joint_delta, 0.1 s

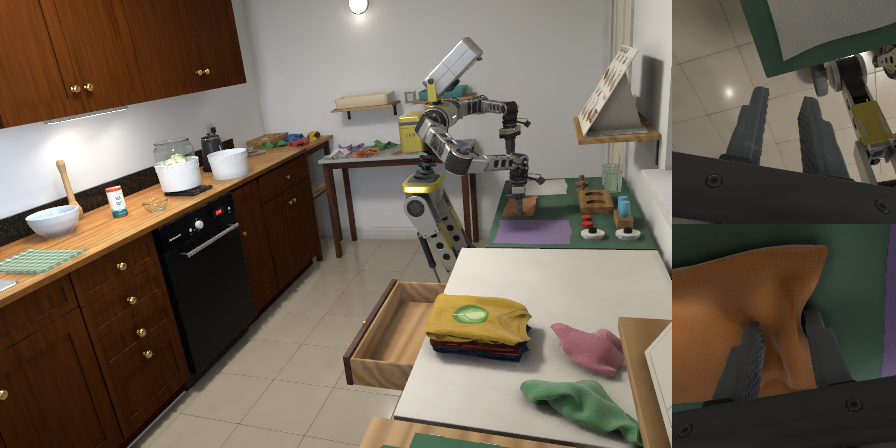R joints 56 54 -78 106 68 -79 50, 396 -235 813, 0 3 -100, 4 -100 -3, 31. L joints 74 74 -77 132 85 -91 30, 320 270 952, 0 0 -100, -47 -89 0, 24. Torso joints 427. Base. Camera 567 -2294 1501, -41 86 -31, 91 39 -14

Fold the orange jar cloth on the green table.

R497495497501493503507495 L501499500499501499500500
